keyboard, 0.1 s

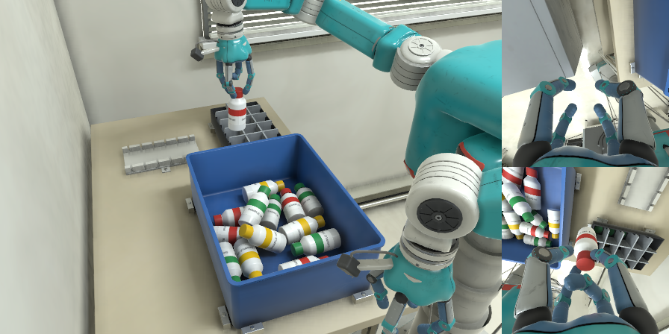R -37 436 896, 8 100 -1, 27 -1 96, 1, tips 0 -31 123, 19 0 128, 0 -17 79, -18 0 127. L 202 492 319, 2 100 0, -72 1 69, 43, tips 0 28 123, 28 0 123, 0 -28 123, -28 0 123. Base. Camera 693, -1 60 80, 100 1 0

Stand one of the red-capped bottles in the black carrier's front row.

R> d4 w27 e1 x1 L> x1
